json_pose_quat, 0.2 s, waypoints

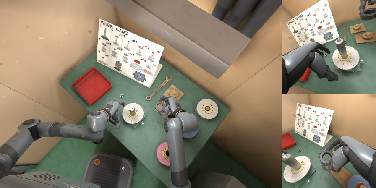R 538 -313 183, -3 53 -85, 100 -4 -6, 29, tips 15 14 123, 26 73 125, 6 45 63, -14 42 57. L 469 -95 132, -3 -18 -98, -100 0 4, 55, tips 17 3 124, 28 -95 125, 6 -43 75, -13 -40 66. Base. Camera 271 -280 1076, 33 9 -94, 21 -98 -2
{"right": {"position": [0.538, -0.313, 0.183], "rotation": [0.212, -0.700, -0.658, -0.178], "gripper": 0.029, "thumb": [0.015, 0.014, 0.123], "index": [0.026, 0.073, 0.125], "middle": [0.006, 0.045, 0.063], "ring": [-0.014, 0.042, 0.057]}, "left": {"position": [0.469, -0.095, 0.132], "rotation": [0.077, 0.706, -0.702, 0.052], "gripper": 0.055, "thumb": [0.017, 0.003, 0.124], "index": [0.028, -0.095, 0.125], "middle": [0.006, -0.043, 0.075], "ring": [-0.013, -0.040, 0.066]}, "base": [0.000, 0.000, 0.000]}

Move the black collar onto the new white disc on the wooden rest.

{"right": {"position": [0.551, -0.361, 0.166], "rotation": [0.203, -0.733, -0.621, -0.189], "gripper": 0.014, "thumb": [0.021, 0.040, 0.118], "index": [0.024, 0.046, 0.117], "ring": [-0.013, 0.042, 0.057]}, "left": {"position": [0.468, -0.095, 0.132], "thumb": [0.017, 0.002, 0.123], "ring": [-0.013, -0.040, 0.065]}}
